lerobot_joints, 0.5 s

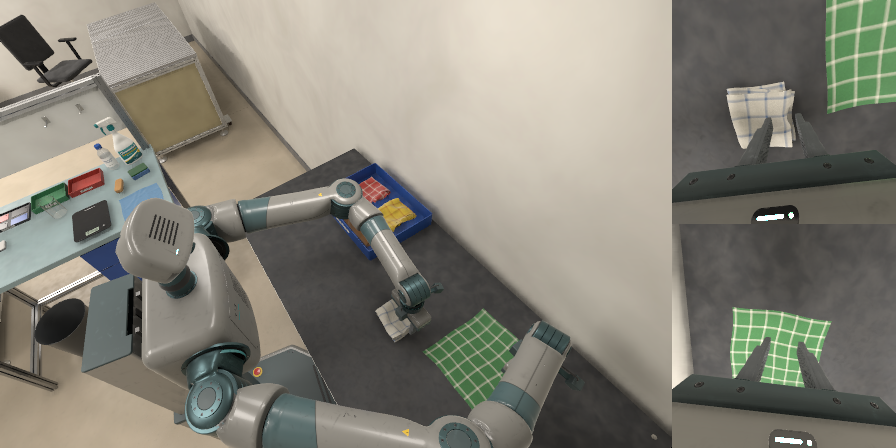R joints 98 38 -118 68 105 -71 -74, 734 -365 119, 0 0 -100, -98 -18 0, 49. L joints 83 1 -102 84 84 -81 95, 562 -92 46, -1 7 -100, 18 -98 -7, 43. Torso joints 751. Base. Camera 320 -497 1150, 12 63 -77, 93 -35 -13
{"right_j1.pos": 98.2, "right_j2.pos": 37.5, "right_j3.pos": -118.4, "right_j4.pos": 68.0, "right_j5.pos": 105.3, "right_j6.pos": -70.8, "right_j7.pos": -74.1, "right_grip.pos": 39, "left_j1.pos": 83.0, "left_j2.pos": 0.9, "left_j3.pos": -102.4, "left_j4.pos": 83.8, "left_j5.pos": 84.1, "left_j6.pos": -80.8, "left_j7.pos": 94.9, "left_grip.pos": 33, "t1.pos": 751.1, "forward.pos": 0.0, "left.pos": 0.0, "turn_left.pos": 0.0}

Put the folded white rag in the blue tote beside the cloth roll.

{"right_j1.pos": 98.2, "right_j2.pos": 37.5, "right_j3.pos": -118.4, "right_j4.pos": 68.0, "right_j5.pos": 105.3, "right_j6.pos": -70.8, "right_j7.pos": -74.1, "right_grip.pos": 39, "left_j1.pos": 80.6, "left_j2.pos": 0.6, "left_j3.pos": -103.6, "left_j4.pos": 82.2, "left_j5.pos": 82.1, "left_j6.pos": -79.3, "left_j7.pos": 93.8, "left_grip.pos": 33, "t1.pos": 751.1, "forward.pos": 0.0, "left.pos": 0.0, "turn_left.pos": 0.0}
